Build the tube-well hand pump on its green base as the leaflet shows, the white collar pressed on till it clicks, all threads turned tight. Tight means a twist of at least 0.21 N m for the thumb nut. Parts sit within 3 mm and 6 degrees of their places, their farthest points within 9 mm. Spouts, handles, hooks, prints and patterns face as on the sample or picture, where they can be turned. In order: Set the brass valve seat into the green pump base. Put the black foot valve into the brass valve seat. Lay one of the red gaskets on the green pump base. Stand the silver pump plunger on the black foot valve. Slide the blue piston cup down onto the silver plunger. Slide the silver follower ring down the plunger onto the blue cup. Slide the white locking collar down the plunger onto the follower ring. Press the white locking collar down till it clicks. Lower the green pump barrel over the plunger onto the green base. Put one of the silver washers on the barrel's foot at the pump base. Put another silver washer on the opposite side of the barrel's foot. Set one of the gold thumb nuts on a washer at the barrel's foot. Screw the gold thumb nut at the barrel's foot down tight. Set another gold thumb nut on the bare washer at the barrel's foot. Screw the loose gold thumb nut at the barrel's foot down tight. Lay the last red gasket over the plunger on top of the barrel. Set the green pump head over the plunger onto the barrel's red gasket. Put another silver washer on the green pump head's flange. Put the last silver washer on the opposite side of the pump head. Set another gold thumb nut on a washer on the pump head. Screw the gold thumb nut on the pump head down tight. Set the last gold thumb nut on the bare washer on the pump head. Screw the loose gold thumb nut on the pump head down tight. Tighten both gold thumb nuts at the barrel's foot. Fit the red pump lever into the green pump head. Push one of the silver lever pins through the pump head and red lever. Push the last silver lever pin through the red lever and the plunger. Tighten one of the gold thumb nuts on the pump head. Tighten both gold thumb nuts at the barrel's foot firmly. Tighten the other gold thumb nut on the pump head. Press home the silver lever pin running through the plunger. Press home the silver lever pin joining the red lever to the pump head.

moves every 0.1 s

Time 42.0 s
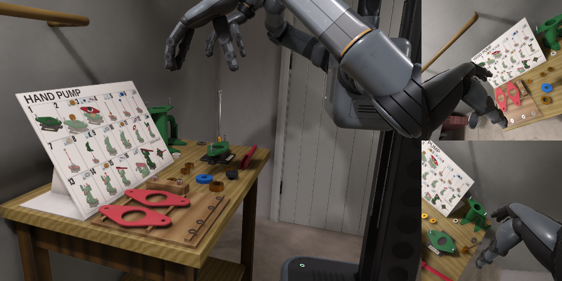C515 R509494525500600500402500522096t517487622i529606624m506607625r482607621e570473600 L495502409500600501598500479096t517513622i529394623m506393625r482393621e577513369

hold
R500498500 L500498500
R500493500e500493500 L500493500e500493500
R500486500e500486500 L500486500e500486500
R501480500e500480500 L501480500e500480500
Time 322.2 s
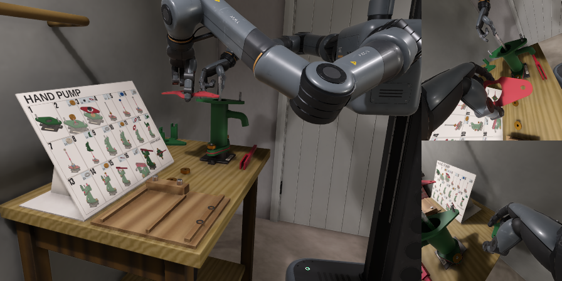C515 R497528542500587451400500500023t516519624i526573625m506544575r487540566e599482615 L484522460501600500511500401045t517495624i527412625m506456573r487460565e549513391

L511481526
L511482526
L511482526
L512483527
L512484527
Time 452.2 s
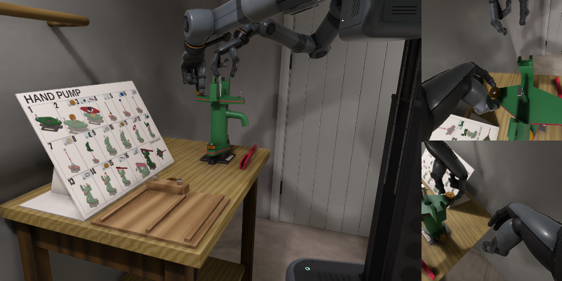C515 R510513551501599484400501500039t517519623i526574625m506574625r487540566e612485603 L489525505513599501538496408016t517476623i526431625m506457575r487460566e539465408

Lt499497500i500499500
Lt499497500
Lt500496500i500506499
Lt502479494i498523493m500500498r500500498
Lt504467486i497535484m500500497r500500497
Lt505464484i497536482
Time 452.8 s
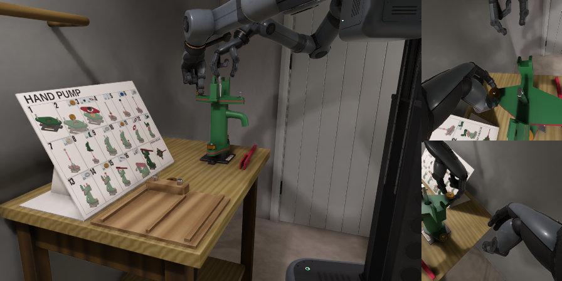C515 R510514551501599484400501500039t517519623i526574625m506574625r487540566e612485603 L489525505513599501538496408009t514470623i525434624m506457573r487460564e539465408

Lt507463482i497537480m500500497r500500497
Lt509462481i497539478m500500497r500500497
Lm500500497
Lm500500497r500500497
Lt511463481m500500497
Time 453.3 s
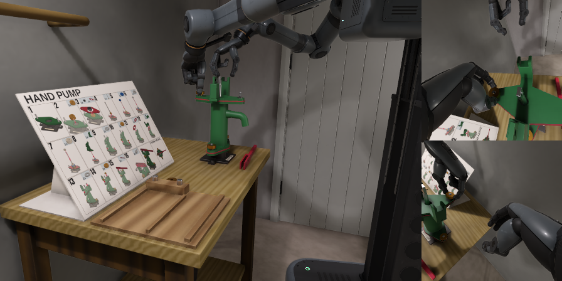C515 R510513551501599484400501500039t517519623i526574625m506574625r487540566e612485603 L489525505513599501538496408007t512469622i525434624m506456568r487460560e539465408

hold
L499499500500506500500m500500497r500499498
L499499501501514500500
L499499501501518500500
L500499501500519500500t510463481m500499498r500499499
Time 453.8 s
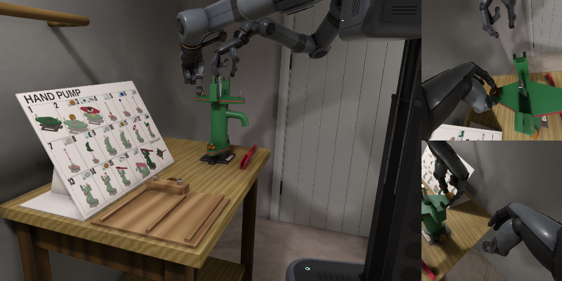C515 R510514551501599484400501500039t517519623i526574625m506574625r487540566e612485603 L488525505513599500520497402008t516469622i525434624m506456565r487459558e538465410

L500499502499519500500
L501499502500518500500
L501499501500514500500r500499499
L501499501500510500500
L502499501500508500500
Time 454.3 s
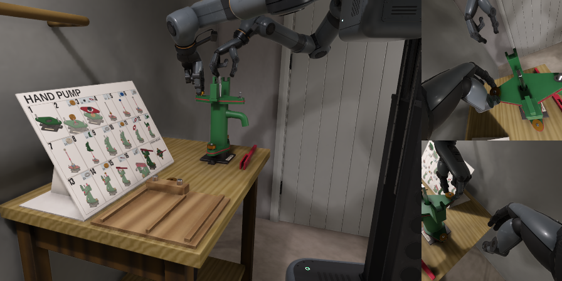C515 R510514551501599484400501500039t517519623i526574625m506574625r487540566e611485603 L488525506512599497496497400009t520470623i525434624m506455564r486457557e536465417

L502499501500507500500
L502499501500506500500
L502499501500506500500t503462480
L502499501500507499500
L502499501499508499500
